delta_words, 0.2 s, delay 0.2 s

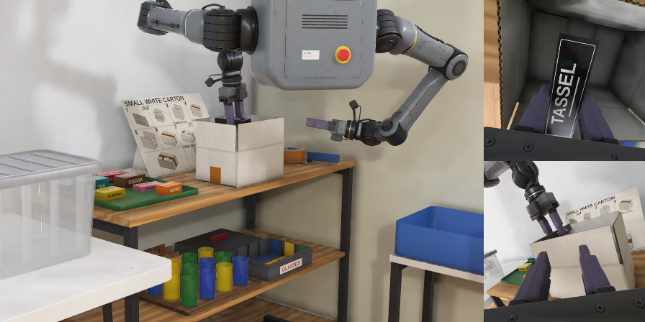R 238 339 2515, -97 -14 20, 17 16 97, 40. L -18 337 2524, 9 99 11, 62 -15 77, 39. Base. Camera 551, 0 19 98, 100 -1 0

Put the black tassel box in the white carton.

R right 1 tipaway 0 L left 1 down 109 near 1 tipnear 6 tipleft 5 close 4 B500500500
